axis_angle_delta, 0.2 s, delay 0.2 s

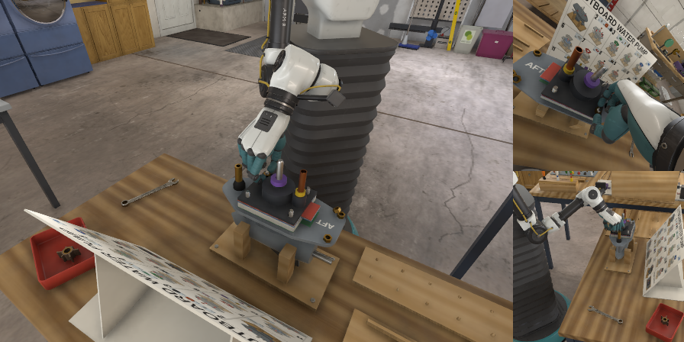R 444 -337 192, 0 0 -100, 64 -77 0, 7, tips 17 31 106, 19 62 108, 6 43 71, -9 40 64, -21 39 58. Base. Camera 891 -458 562, -77 18 -61, 21 98 1

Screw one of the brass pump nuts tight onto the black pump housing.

position: 0.1 0.1 0.1; rotation: 0.00 -0.06 1.00 8.6; gripper: 0.8; thumb: 0.1 -0.1 0.0; index: 0.0 0.1 0.0; middle: 0.0 0.0 0.3; ring: 0.0 0.0 0.2; little: 0.0 0.0 0.1
